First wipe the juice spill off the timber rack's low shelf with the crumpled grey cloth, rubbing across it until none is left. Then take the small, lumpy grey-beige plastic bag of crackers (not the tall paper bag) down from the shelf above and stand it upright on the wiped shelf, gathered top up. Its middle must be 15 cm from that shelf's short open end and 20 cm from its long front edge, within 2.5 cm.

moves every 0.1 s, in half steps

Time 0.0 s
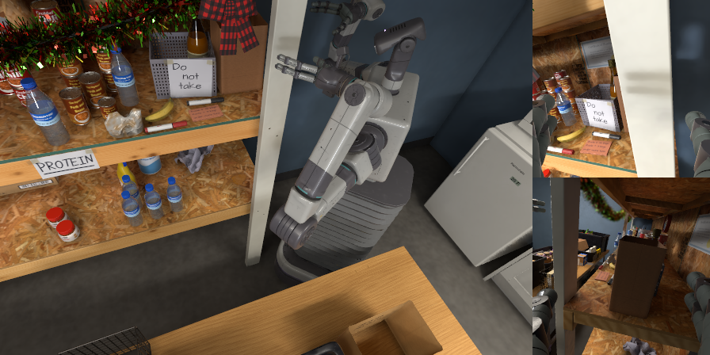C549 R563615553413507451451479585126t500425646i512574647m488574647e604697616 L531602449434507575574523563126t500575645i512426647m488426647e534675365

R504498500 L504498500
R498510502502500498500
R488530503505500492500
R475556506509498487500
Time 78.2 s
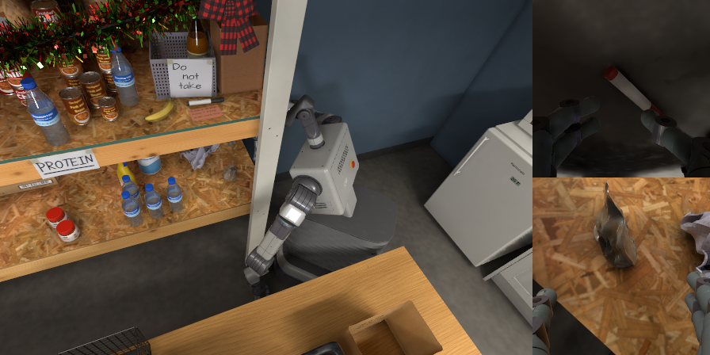C549 R495786544458582462413474541126t500425646i512574647m488574647e572779631 L540963413539587471560500580041t500529645i512471647m488471646e523819406

L506498501508536499500t500494499i500505499m500505500e493502507
L508498501508538499500t500501500i500501500m500501500
L506500503510538497500t500502500
L508498499508536497500
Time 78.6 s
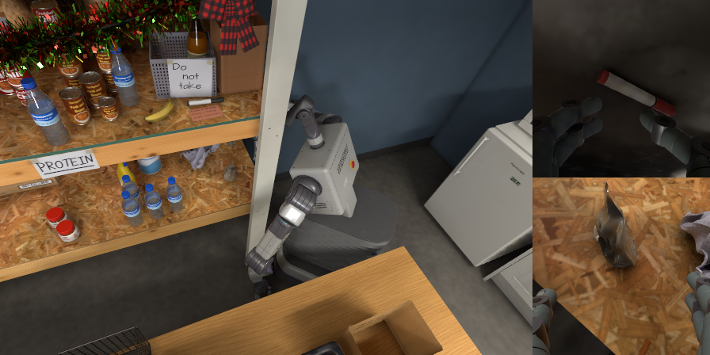C549 R495786544458582462413474541126t500425646i512574647m488574647e572779631 L541964413533588467577495563038t500528645i512473646m488473646e522819407

L508498501508538499500
L508498501508538499500
L508498501510538497500
L508498501510538497500e495500506
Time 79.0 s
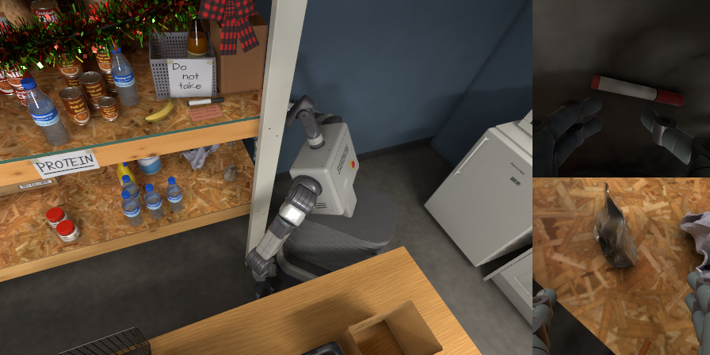C549 R495786544458582462413474541126t500425646i512574647m488574647e572779631 L543964413525590465591490540039t500529645i512472647m488473646e523819406

L506500499508538499500
L506500501508538499500
L508498501508536499500
L508498501510536497500
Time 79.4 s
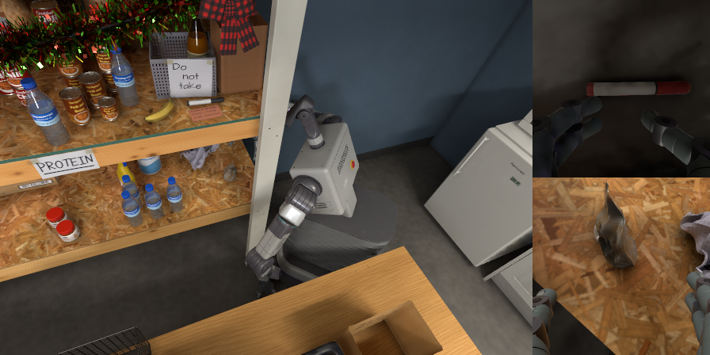C549 R495786544458582462413474541126t500425646i512574647m488574647e572779631 L544964413516592465599487509039t500529645i512472647m488473646e523819407

L508498499510538497500
L506498499508538499500e513502491
L506498499508538499500
L506500499510538499500
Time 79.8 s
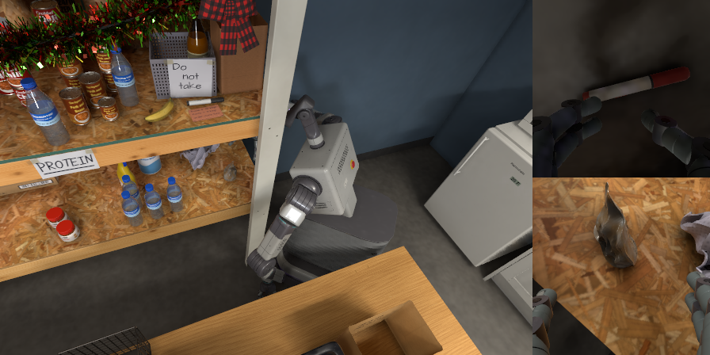C549 R495786544458582462413474541126t500425646i512574647m488574647e572779631 L545965413508594467597485481039t500529645i512472647m488473646e525819405

L506500501510538497500
L508498499508536497500e511500491
L506498501508536499500e513500487
L508498499510538499500
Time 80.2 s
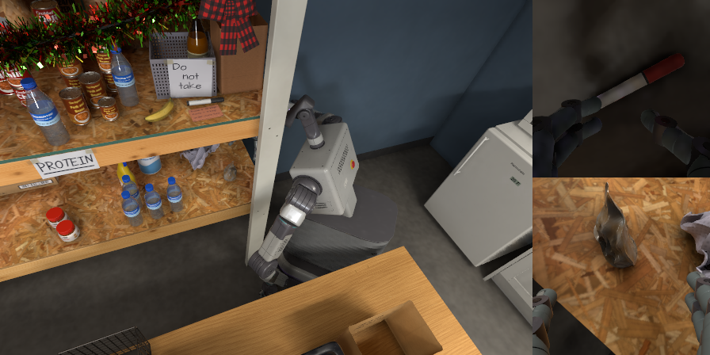C549 R495786544458582462413474541126t500425646i512574647m488574647e572779631 L546965413502596472588485455039t500529645i512472647m488473646e527819403

L506500499510538499500
L506498499508538499500
L506498499508538497500e513498489
L506498499510536497500
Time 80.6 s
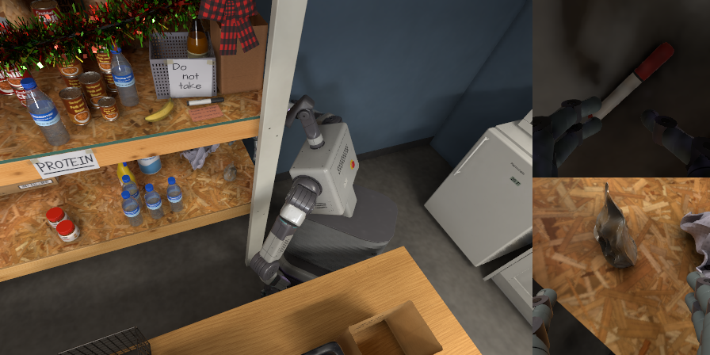C549 R495786544458582462413474541126t500425646i512574647m488574647e572779631 L547965413497598479572487432039t500529645i512472647m488473646e528819401

L506500499510536499500
L506500499508538499500
L506498499508538497500
L504498498510538497500
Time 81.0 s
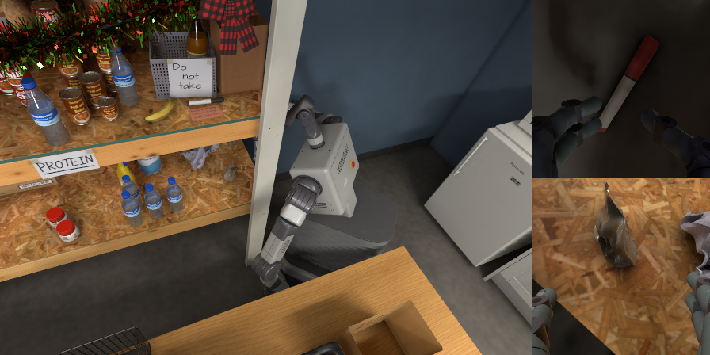C549 R495786544458582462413474541126t500425646i512574647m488574647e572779631 L549965413494599486551491414039t500529645i512472647m488473646e530818399

L506498499510538499500e509498489
L506500499508538499500
L506500499508536497500
L504498500508534497500
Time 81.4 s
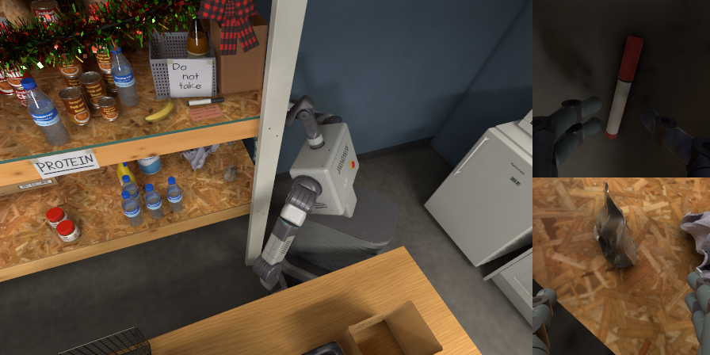C549 R495786544458582462413474541126t500425646i512574647m488574647e572779631 L550966413493600494526496403039t500529645i512472647m488473646e531818398

L504498498508530499500
L504498500506522499500
L500498498504514500500
hold
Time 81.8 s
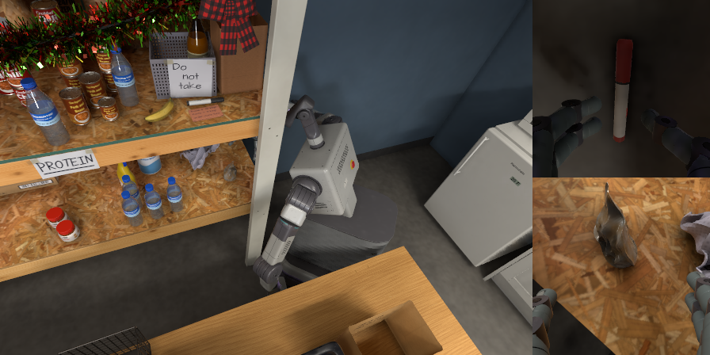C549 R495786544458582462413474541126t500425646i512574647m488574647e572779631 L550966413493600499511500401039t500529645i512472647m488473646e531818397

L500498498500500500500
L500498500
hold
hold
hold
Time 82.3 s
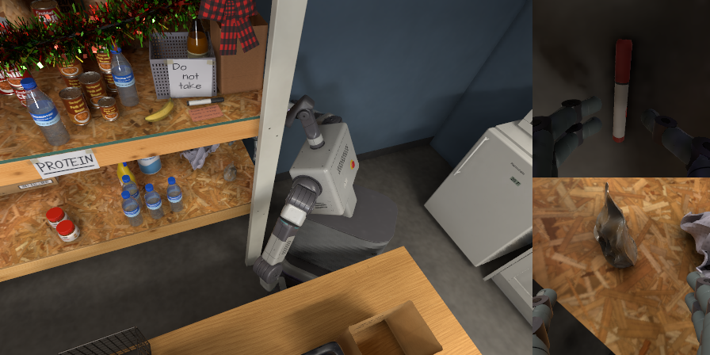C549 R495786544458582462413474541126t500425646i512574647m488574647e572779631 L550966413493600499512500401039t500529645i512472647m488473646e532818397

L500518502500500498500t500498500i500503500m500502500
L500536502501500494500t500497500
L504536502t500499500i500502500
L502524500t500497500i500502500m500502500
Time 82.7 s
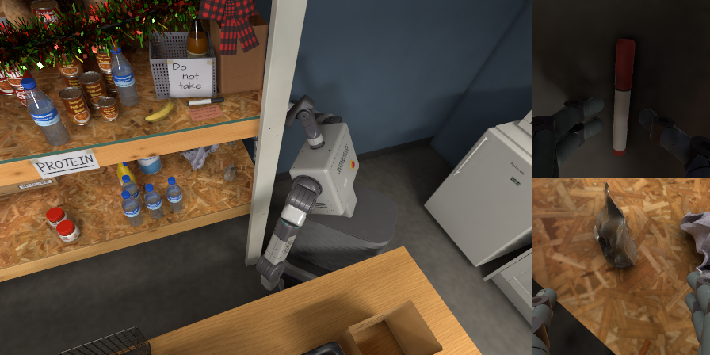C549 R495786544458582462413474541126t500425646i512574647m488574647e572779631 L550972414496600499512500401035t500527645i512475647m488474646e536822401

L502516498500500498500t500499500i500501500m500501500
L500514500i500499500
L500508498t500501500i500499500
hold
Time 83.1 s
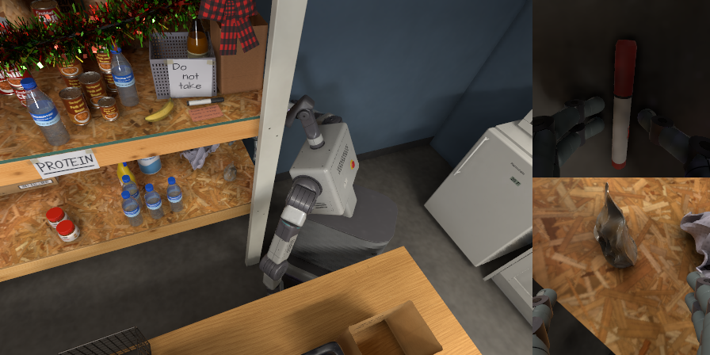C549 R495786544458582462413474541126t500425646i512574647m488574647e572779631 L551975414497600500512500401033t500526645i512475646m488475646e539824403

hold
hold
Lt500496500i500504500m500504500
hold
Lt500496500m500504500
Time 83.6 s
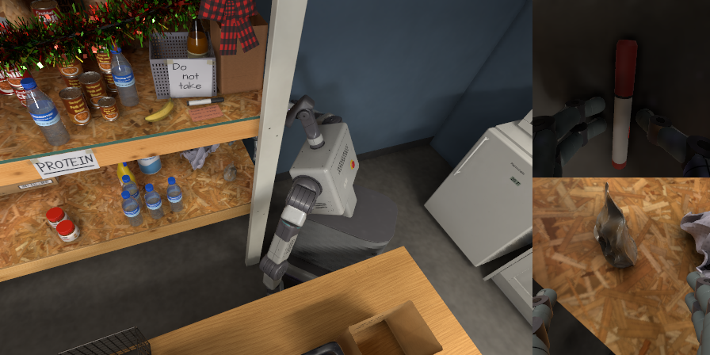C549 R495786544458582462413474541126t500425646i512574647m488574647e572779631 L551975414497600500512500401029t500523645i512476646m488478646e539824403

Lt500496500i500504500m500504500
Lt500496500i500505500m500504500
Lt500496500m500504500
Lt500496500i500505500m500504500
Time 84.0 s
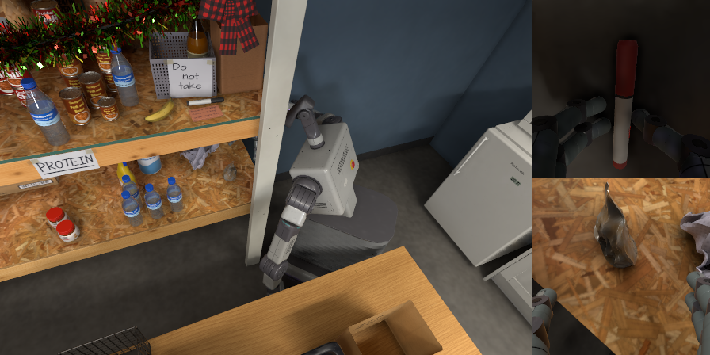C549 R495786544458582462413474541126t500425646i512574647m488574647e572779631 L551975414497600500512500401022t500518645i512477647m488483646e539824403

Lt500496500i500506499m500504500
Lt500496500m500504500
Lt500498500i500506499m500501500
Lt500501500i500505500m500499500
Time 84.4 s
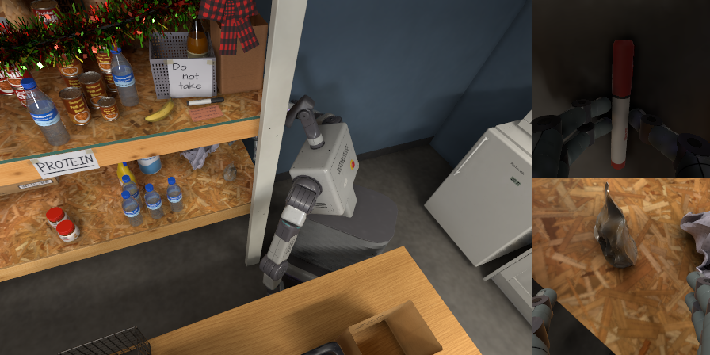C549 R495786544458582462413474541126t500425646i512574647m488574647e572779631 L551975414497600500512500401015t500515645i512482646m488484647e539824403

hold
Li500504500
Li500505500
hold
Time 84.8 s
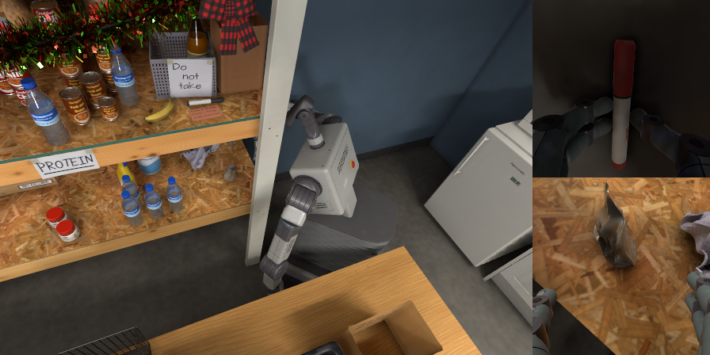C549 R495786544458582462413474541126t500425646i512574647m488574647e572779631 L551975414497600500512500401016t500517645i512484647m488484647e539824403

Li500505500
Lt500496499i500503499m500503499
Lt500492497i500506497m500506498
Lt500489496i500509496m500508497
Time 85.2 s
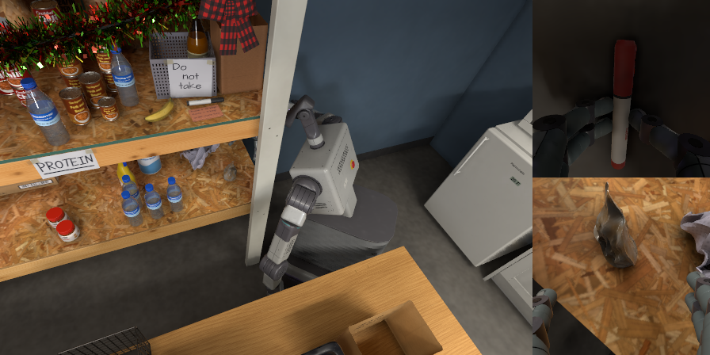C549 R495786544458582462413474541126t500425646i512574647m488574647e572779631 L551975414497600500512500401013t500515645i512485646m488485646e539824403

hold
Lm500507498
hold
hold
L498480502
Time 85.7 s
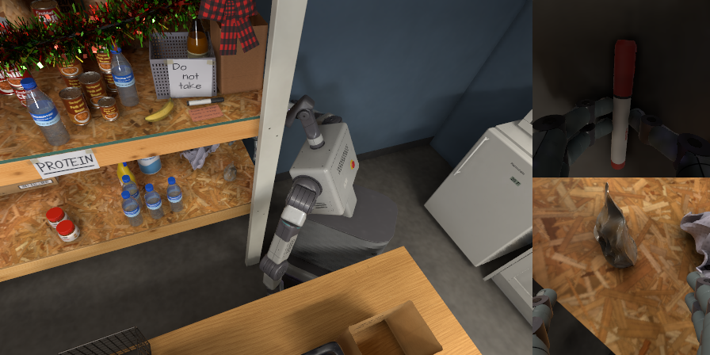C549 R495786544458582462413474541126t500425646i512574647m488574647e572779631 L551975414497600499512500401012t500515645i512485646m488485646e539824403

L496460502
L490448499500500502500e448464471
L484446501
L466446501500498504500
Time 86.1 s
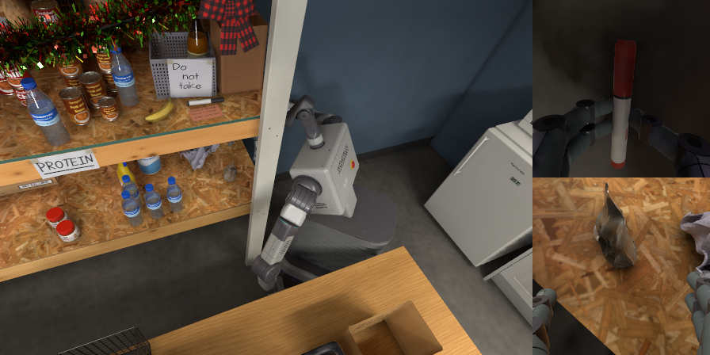C549 R495786544458582462413474541126t500425646i512574647m488574647e572779631 L548966414496600499512500401012t500515645i512486646m488485646e530817397

L447448503499496506500
L425450505497494508500e464458471
L411452506497492508500e464456475
L403452505499492510500e462456481
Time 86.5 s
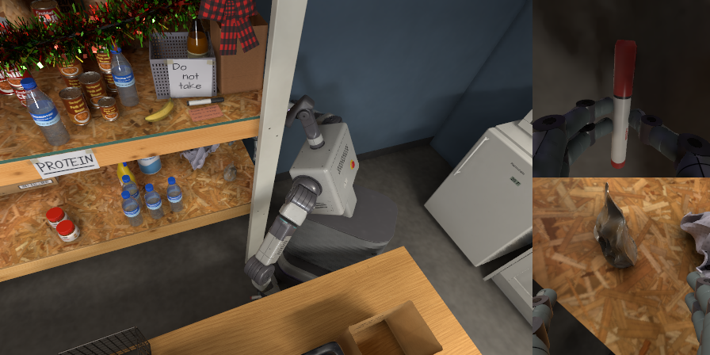C549 R495786544458582462413474541126t500425646i512574647m488574647e572779631 L532955415491600498517499401012t500515645i512486646m488485646e522808391

L401452505499492510500e459456486
L403450507499492510500e461458488
L405452508497492510500e467460489
L405452506497492510500e481464484
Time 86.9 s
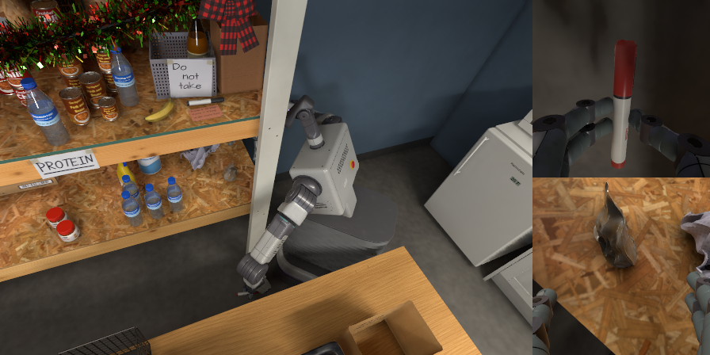C549 R495786544458582462413474541126t500425646i512574647m488574647e572779631 L511945416484599496522499403012t500515645i512486646m488485646e514799388

L403452507499492510500
L407452506499492510500
L415456506497494510500
L435466504497494506500
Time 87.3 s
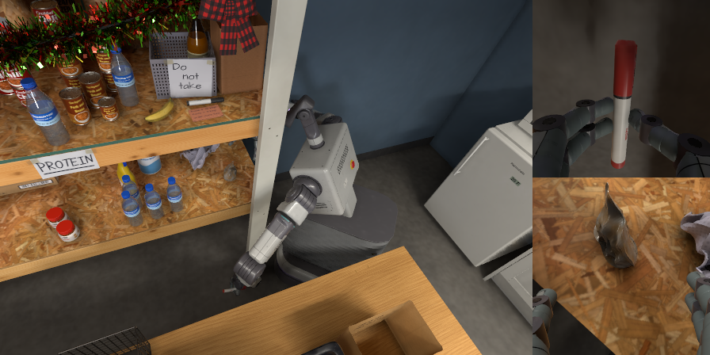C549 R495786544458582462413474541126t500425646i512574647m488574647e572779631 L493936417478597493527500404012t500515645i512486646m488485646e511791385

L453474504500496504500
L478486500500498504500
hold
hold
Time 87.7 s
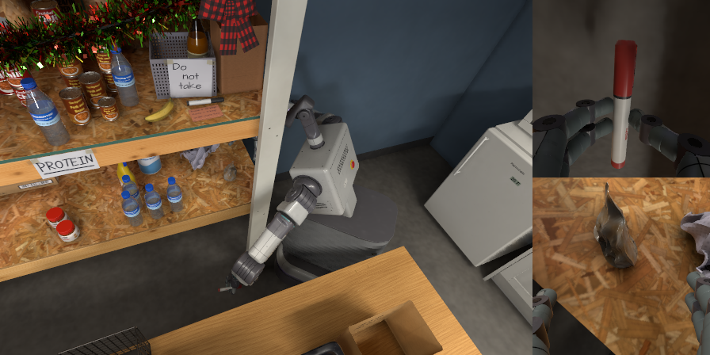C549 R495786544458582462413474541126t500425646i512574647m488574647e572779631 L488934417477597493529500404012t500515645i512486646m488485646e510789385

L500496500
L498494502
L480484502500500502500
L456470502498498504500
L434454502497498506500i500507498m500508497e478472502
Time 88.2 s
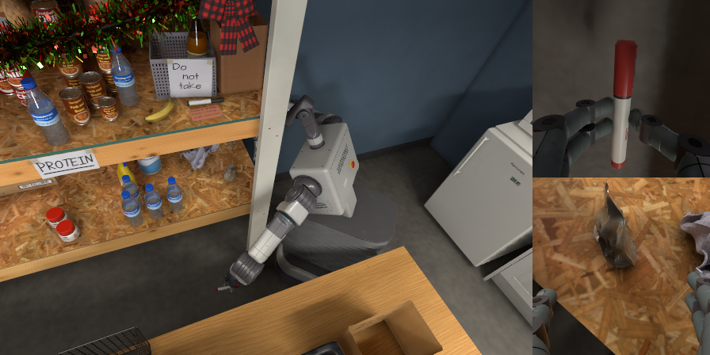C549 R495786544458582463413474541126t500425646i512574647m488574647e572779631 L485932418476597493529500404012t500515645i512486646m488485646e509788384

L417442503497498508500
L412434500497498508500
L414428500497498508500
L416420498497498508500
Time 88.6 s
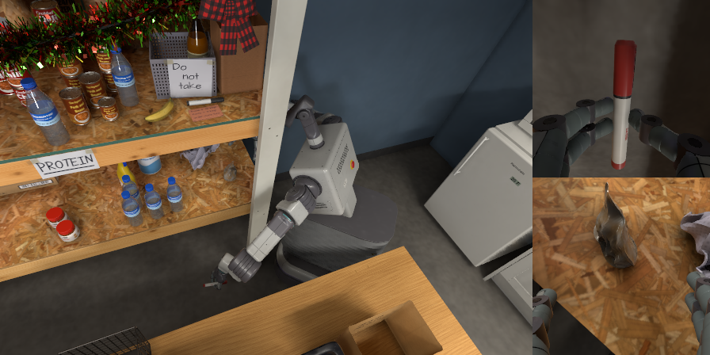C549 R495786544458582463413474541126t500425646i512574647m488574647e572779631 L465919418470595490531500405012t500515645i512485646m488486646e506779382

L420416497497498508500
L424412495497498508500
L428410494497498508500
L437408490495498508500
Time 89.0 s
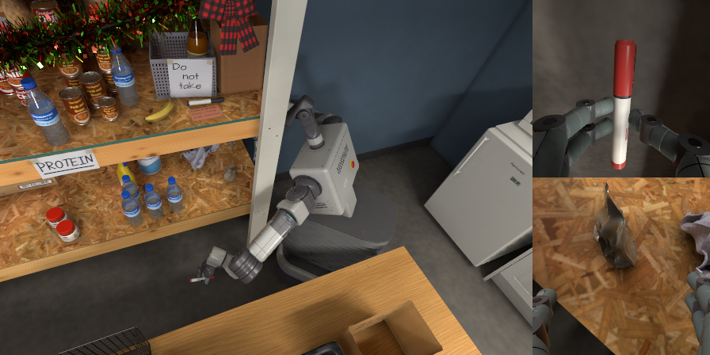C549 R495786544458582462413474541126t500425646i512574647m488574647e572779631 L449902417466593488532500405012t500515645i512485646m488486646e507770378

L437400490497498508500
L445398489497498506500
L447396487497498506500
L451394486497498506500
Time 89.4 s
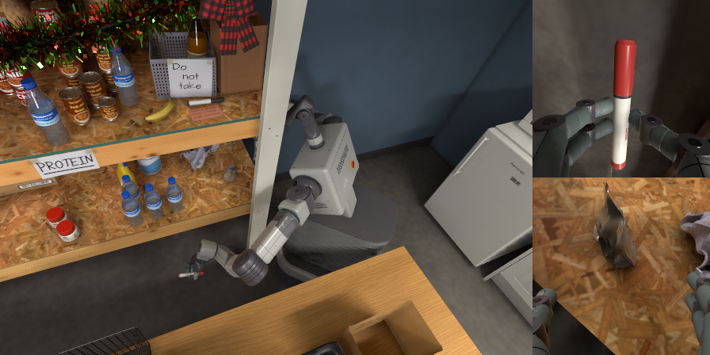C549 R495786544458582462413474541126t500425646i512574647m488574647e572779631 L437881414462591486533500406012t500515645i512485646m488486646e511762373

L457394484497498506500
L461390482
L464388481498498504500
L466388481497498506500
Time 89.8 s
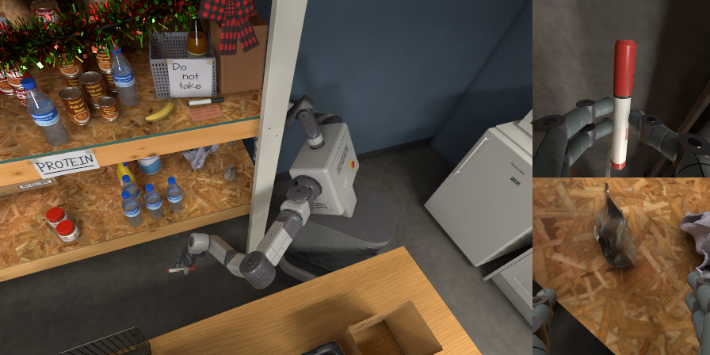C549 R495786544458582462413474541126t500425646i512574647m488574647e572779631 L429862411460590485534500406012t500515645i512485646m488486646e518757368

L467390483
L467388483498500504500
L467390483498500504500
L466388481497498506500
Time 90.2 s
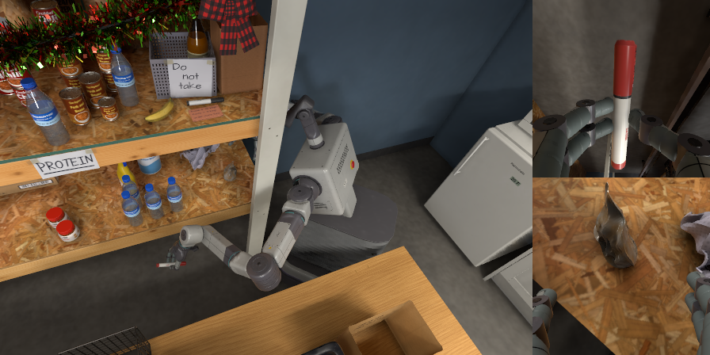C549 R495786544458582462413474541126t500425646i512574647m488574647e572779631 L421837407456588483535499406012t500515645i512485646m488486646e523753365

L467390483
L469390483498498504500
L467390483498498504500
L466388481497498506500
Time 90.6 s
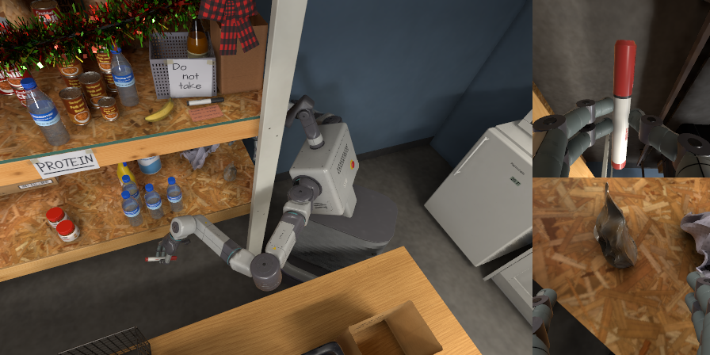C549 R495786544458582462413474541126t500425646i512574647m488574647e572779631 L414814403454587482536499407012t500515645i512485646m488486646e524751364

L468388481
L469394483500500504500
L471402485500498504500
L477418488498498504500
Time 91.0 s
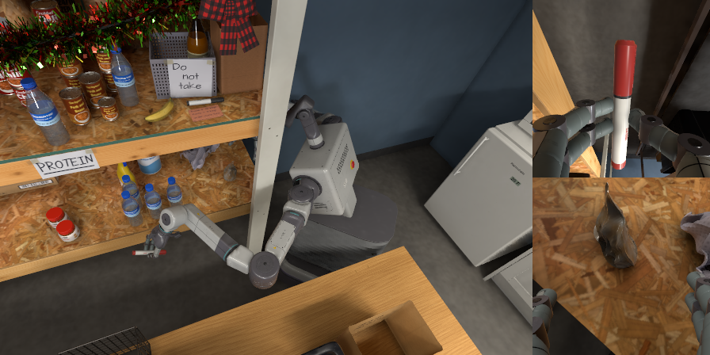C549 R495786544458582463413474541126t500425646i512574647m488574647e572779631 L407793399452586481537500407012t500515645i512485646m488486646e521750365

L485440493
L492468495
L500486498500500502500
hold
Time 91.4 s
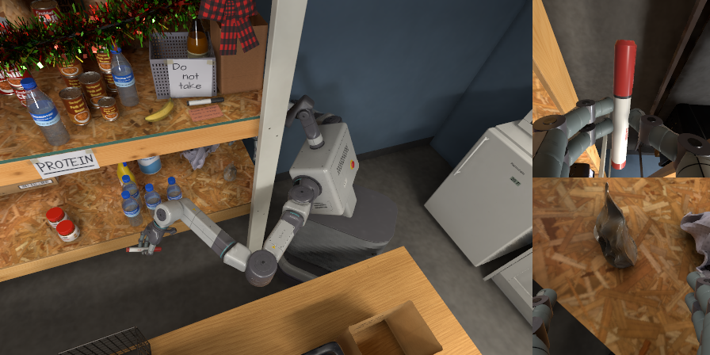C549 R495786544458582462413474541126t500425646i512574647m488574647e572779631 L405785398451585480537500407012t500515645i512485646m488486646e520750366

hold
hold
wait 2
L504496502
hold
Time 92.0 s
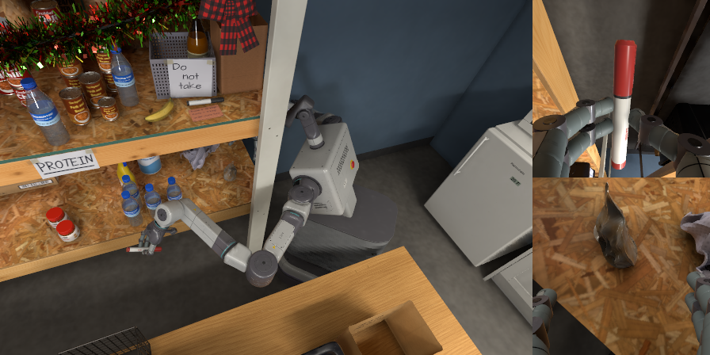C549 R495786544458582463413474541126t500425646i512574647m488574647e572779631 L405785398451585480537500407012t500515645i512485646m488486646e520750366

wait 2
R502498500 L502494500
L502490500
L502488500
R502498500e510494497 L504484502e493488505
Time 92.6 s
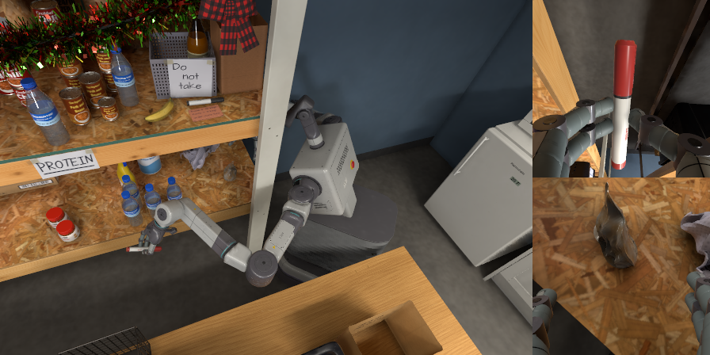C549 R495786544458582463413474541126t500425646i512574647m488574647e572779631 L405785398451585480537500407012t500515645i512485646m488486646e520750366

Re514488495 L504482502e494482503
Re518484496 L504476500e494478503
R504502502e516488495 L504482500500500500500e491482505
Re518484496 L500478502e493478505
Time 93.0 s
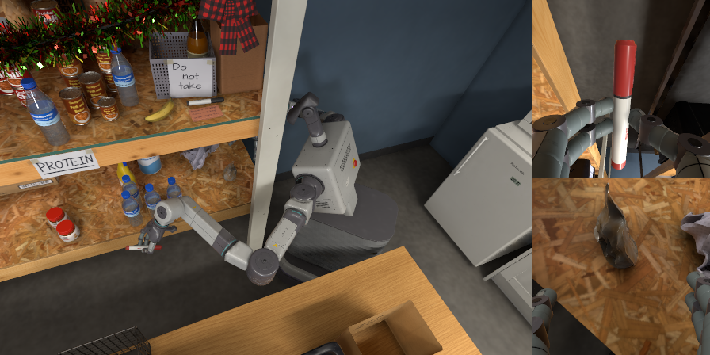C549 R495786544458582463413474541126t500425646i512574647m488574647e576776631 L405781398451585480537500407012t500515645i512485646m488486646e520745366

R502500502e521480494 L502472502e493476505
Re521478492 L502468500e495472506
R502500500e523476490 L504470498e495470506
Re523472490 L502464500e493468505
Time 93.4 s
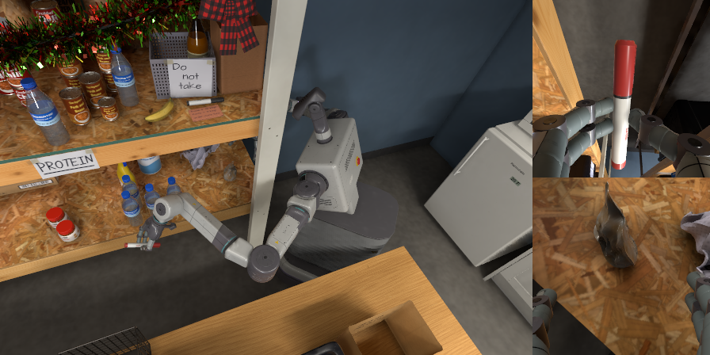C549 R495786544458583463412474541126t500425646i512574647m488574647e580771630 L405775398450585480537500407012t500515645i512485646m488486646e521739366

Re525470490 L504466502500500500500e495466508
Re525468488 L502462500e495464508
Re525466486 L502460500e495462508
Re525462486 L504458500e495460508
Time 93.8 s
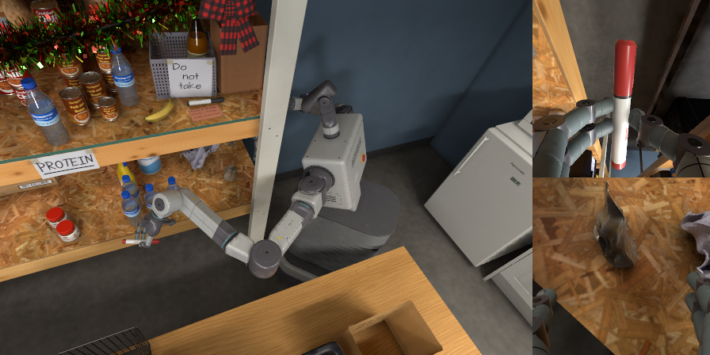C549 R495786544458582462413473541126t500425646i512574647m488574647e586763628 L405768398450585481537500407012t500515645i512485646m488486646e521731367

Re524462484 L504456502e495460510
Re524460484 L502456502e495458510
Re522460482 L502454500e495458512
Re520460482 L502454502e497458512
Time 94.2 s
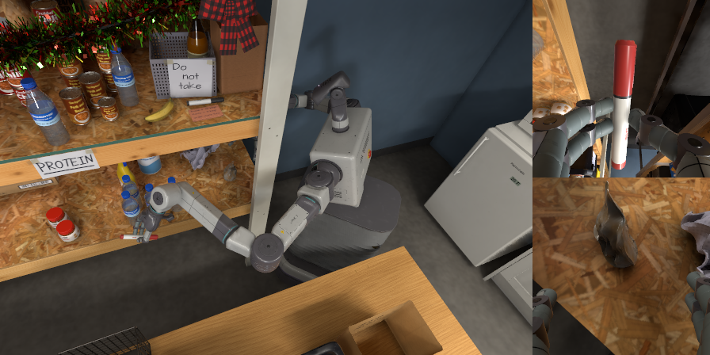C549 R495786544458582462413474541126t500425646i512574647m488574647e591755625 L405759398450585481537500407012t500515645i512485646m488486646e522722368

Re520460482 L502452502e497458512
Re518460482 L502450502e497458512
Re516462479 L502450500e497460512
Re514462479 L502448500e497460512
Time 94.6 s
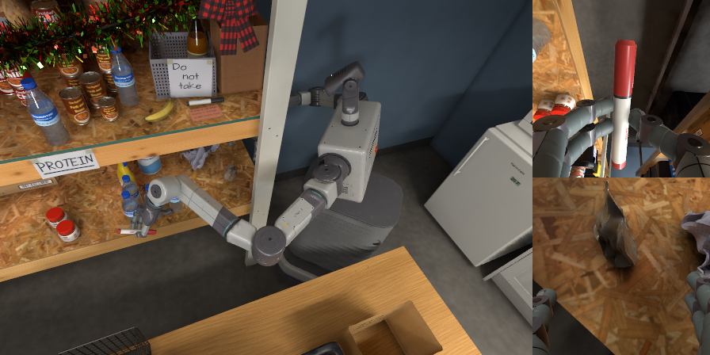C549 R495786544458582462412474541126t500425646i512574647m488574647e595746621 L405750398450585481537500407012t500515645i512485646m488486646e522713369

Re514462479 L504448502e497462514
R504498500e512462479 L504448502e497460514
Re512464479 L502454500e497462514
Re510466479 L502456500e497462514
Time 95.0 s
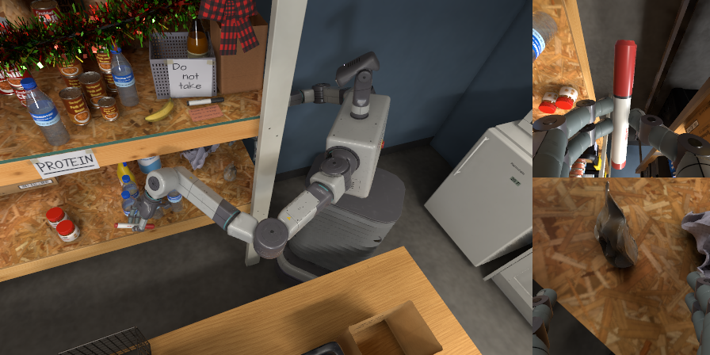C549 R495786544458583462412474541126t500425646i512574647m488574647e599738618 L405741398450585481537500407012t500515645i512485646m488486646e522704371

Re508466479 L502456502e499464514
Re508466479 L502456502e499464514
Re506466476 L504454500e499464514
Re506466476 L504454502e499462514
